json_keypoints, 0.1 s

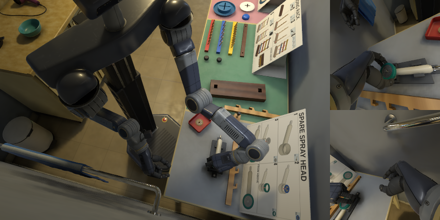R 386 -162 160, 62 45 -64, 58 -81 -1, 10, tips 15 29 124, 15 65 126, 7 43 74, -10 40 66, -22 39 59. L 508 37 51, 1 -1 -100, 60 80 0, 51, tips 20 -13 124, 23 -80 125, 6 -78 125, -10 -43 56, -22 -42 51. Base. Camera 531 -224 1009, -37 26 -89, 69 72 -8
{"right": {"points": [310.9, -215.4, 236.9, 376.7, -149.4, 159.8, 394.4, -174.2, 159.7], "thumb": [14.6, 28.9, 124.4], "index": [15.2, 65.4, 126.0], "middle": [6.5, 43.2, 74.4], "ring": [-10.0, 40.3, 65.9], "little": [-21.7, 38.8, 59.4]}, "left": {"points": [506.9, 37.3, 171.5, 528.7, 64.8, 51.4, 486.4, 8.4, 51.5], "thumb": [20.4, -13.2, 124.4], "index": [23.4, -79.7, 125.1], "middle": [5.6, -77.6, 124.9], "ring": [-9.8, -42.8, 56.2], "little": [-21.8, -41.6, 51.1]}, "base": [0.0, 0.0, 0.000]}

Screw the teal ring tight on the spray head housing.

{"right": {"points": [310.5, -215.3, 236.8, 376.4, -149.4, 159.7, 393.9, -174.0, 159.6], "thumb": [14.6, 28.6, 124.4], "index": [15.3, 64.4, 125.5], "middle": [6.3, 43.3, 74.0], "ring": [-10.1, 40.1, 65.6], "little": [-21.3, 38.9, 59.3]}, "left": {"points": [505.3, 36.3, 170.9, 523.9, 58.1, 51.0, 487.8, 15.3, 50.7], "thumb": [16.3, -46.2, 116.4], "index": [22.6, -62.6, 122.2], "middle": [5.7, -64.6, 122.0], "ring": [-10.0, -42.2, 55.7], "little": [-21.0, -40.7, 51.9]}, "base": [0.1, 0.0, 0.000]}
